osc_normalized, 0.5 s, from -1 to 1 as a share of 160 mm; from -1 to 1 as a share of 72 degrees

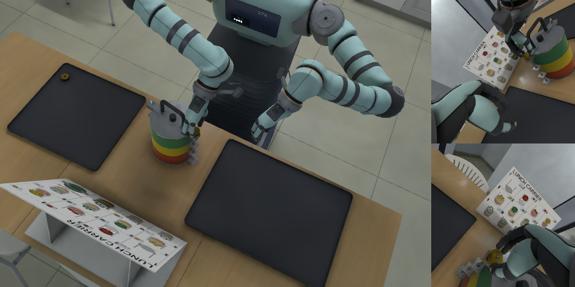R 585 9 194, -2 2 -100, 98 -22 -2, 26, tips 12 20 104, 21 58 106, 5 59 105. L 532 184 224, 1 0 -100, -89 45 -1, 22, tips 13 -22 105, 21 -56 105, 6 -57 106. Base. Camera 1118 222 1125, -48 -13 -87, -40 91 8

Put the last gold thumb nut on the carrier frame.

[-0.043, -0.250, 0.482, 0.000, -0.001, -0.007, 0.23, 0.004, -0.024, -0.001, -0.006, 0.027, 0.000, 0.000, 0.026, 0.001, 0.000, 0.000, 0.000, 0.000, 0.000, 0.000, 0.44, 0.000, 0.000, 0.000, 0.000, 0.000, 0.000, 0.000, 0.000, 0.000, 0.000, 0.000, 0.000]
